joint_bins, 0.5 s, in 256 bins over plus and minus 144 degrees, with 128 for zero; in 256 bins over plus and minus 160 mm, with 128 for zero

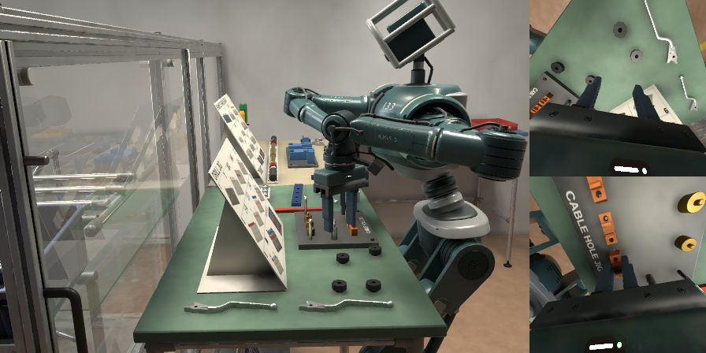R joints 98 0 -103 121 -90 75 30, 231 49 46, 0 0 -100, 100 -1 0, 15. L joints 84 97 -74 127 96 -97 -21, 297 403 133, 0 0 -100, 79 61 0, 56. Torso joints 369. Base. Camera 427 1428 493, 3 -97 -24, -100 -2 -4

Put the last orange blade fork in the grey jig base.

127 128 127 128 127 127 128 0 128 128 128 128 128 128 128 131 128 128 128 128
